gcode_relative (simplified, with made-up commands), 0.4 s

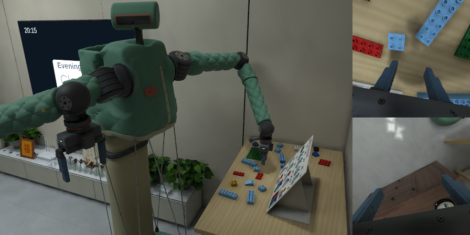R 441 -594 538, 0 0 -100, 0 100 0, 110. L 459 563 57, 0 0 -100, -29 96 0, 50. Base. Camera 1145 -990 970, -62 70 -35, 76 65 -4

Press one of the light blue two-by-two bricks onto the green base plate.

T1 G91 G1 X0.2 Y0.3 Z0.1
T2 G91 G1 X-5.6 Y-11.3 Z12.1 A0.0 B0.1 C1.5 S47.5
